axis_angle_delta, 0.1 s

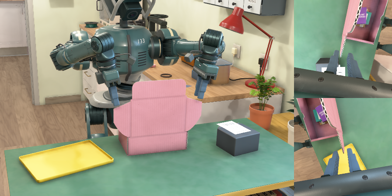R 607 -158 218, 0 20 -98, 100 2 0, 22. L 601 158 218, -1 -19 -98, -100 0 1, 22. Base. Camera 1960 -426 697, -91 26 -32, 27 96 2

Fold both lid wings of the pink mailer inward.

right position: 0.1 0.5 -1.4; rotation: -0.11 -0.59 0.80 1.9
left position: 0.4 -0.3 -1.4; rotation: 0.05 -0.74 -0.67 1.9
base: 0.0 0.0 0.0
